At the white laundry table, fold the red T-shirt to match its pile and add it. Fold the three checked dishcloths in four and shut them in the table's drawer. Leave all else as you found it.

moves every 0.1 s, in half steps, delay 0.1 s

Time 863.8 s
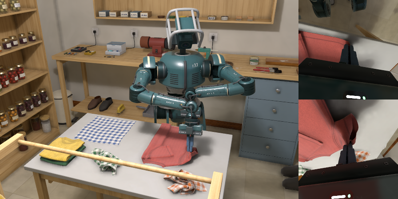C525 R541711541491591459595495469002e478652593 L554717610505600498594495467003e624648600

hold
R498496501 L500498500
R493486504499498498500 L497496500499500498500
R484476506499498496500 L496492501499500496500
R477472507499496493500 L494490502498500494500
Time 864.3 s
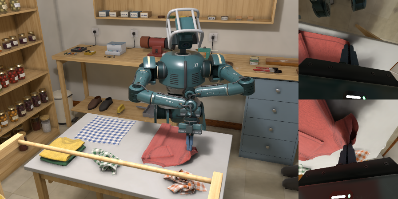C525 R540708542493590458595494470002e475651593 L553716610507600498594493467003e623648599

R472472508499496493500 L493490504498500491500
R468474512499496490500 L490490503497500490500
R464478513500496487500 L490490503495500488500
R459482514500494487500 L488492505495500488500
R456490513500494487500 L487494503496500485500
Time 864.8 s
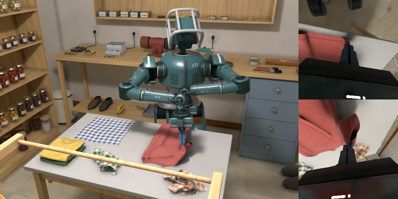C525 R531701545503590457595484474002e461650598 L551714611516599494593483467003e615645598

R455492515500494487500 L485494504496500485500
R455498515498494486500e433500536 L484496506496500485500
R456502513498494486500 L487498506496500485500
R456508513498496486500 L487502503494500487500
R458516515497496487500 L487506503494500487500
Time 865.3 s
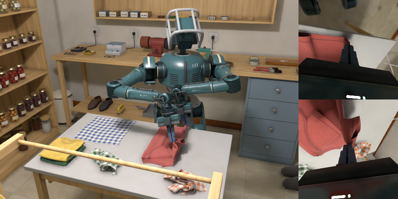C525 R519701549517589457594472479002e444652607 L547713613529595490590470468003e602643597

R459522514497494487500 L488508505496500485500
R461526512498494488500 L488508505497500487500
R462528511498494488500 L488510505495500488500
R467530510497496487500 L488510505494500487500
R469532510497496487500 L490510503494500487500
